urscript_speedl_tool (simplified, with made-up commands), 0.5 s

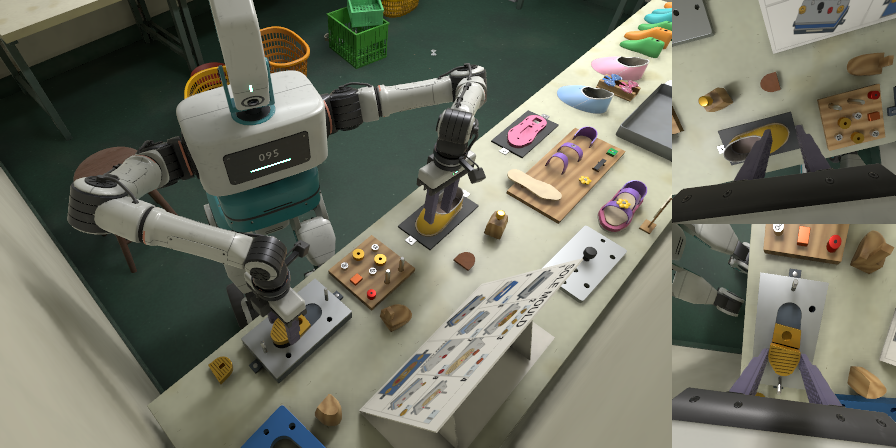R -143 888 442, 0 100 0, 69 0 -73, 57. L 214 835 709, 0 100 0, -80 0 -60, 44. Base. Camera 954, -3 77 63, 100 4 0

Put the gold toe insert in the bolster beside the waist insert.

right: speedl(in_tool([0.002, 0.002, 0.017, 0.00, 0.00, -0.02]), a=5)
right: rq_move(162)
left: speedl(in_tool([0.000, 0.000, 0.000, 0.00, 0.00, 0.00]), a=5)
left: rq_move(167)
set_base([0.000, 0.000, 0.000])
